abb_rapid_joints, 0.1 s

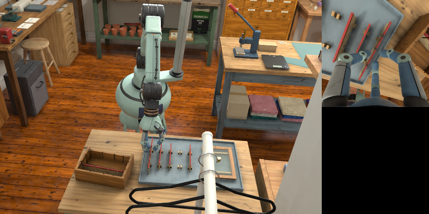R joints 16 21 105 1 30 98, 505 -155 72, 25 -11 -96, -40 -92 0, 26, tips 0 -21 146, 18 11 146, -18 10 147. Torso joints 239. Base. Camera 1487 -476 988, -77 29 -56, 33 94 3
MoveAbsJ [15.8,20.5,104.8,0.7,29.7,97.7], vmax, fine, tool0;
g_MoveTo 25.9;
Set_thumb [0.0,-21.0,146.4];
Set_index [18.3,10.8,146.5];
Set_middle [-17.8,10.3,146.6];
Set_torso [238.8];
Set_base [0.0,0.0,0.0];

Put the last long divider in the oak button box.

MoveAbsJ [15.8,21.7,105.1,1.3,28.8,96.6], vmax, fine, tool0;
g_MoveTo 17.2;
Set_thumb [0.0,-16.0,146.4];
Set_index [14.3,7.8,146.5];
Set_middle [-13.7,8.3,146.6];
Set_base [0.0,0.1,0.0];
